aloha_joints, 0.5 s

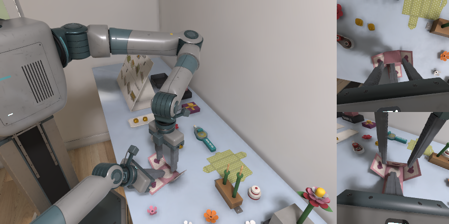R joints 61 16 -99 108 -145 36 -149, 474 201 18, 16 75 -64, 98 -21 0, 0. L joints 84 48 -103 123 -104 78 -24, 485 225 70, 0 1 -100, 98 -20 0, 67. Torso joints 734. Base. Camera 808 -216 688, -47 67 -58, 82 57 -1
[1.467, 0.834, -1.801, 2.152, -1.808, 1.360, -0.420, 0.52, 1.070, 0.281, -1.734, 1.879, -2.533, 0.634, -2.605, 0.00, 0.734, 0.000, 0.000, 0.000]

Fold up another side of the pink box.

[1.489, 0.935, -1.802, 2.124, -1.775, 1.347, -0.556, 0.51, 1.072, 0.279, -1.739, 1.874, -2.527, 0.637, -2.606, 0.00, 0.733, 0.000, 0.000, 0.000]
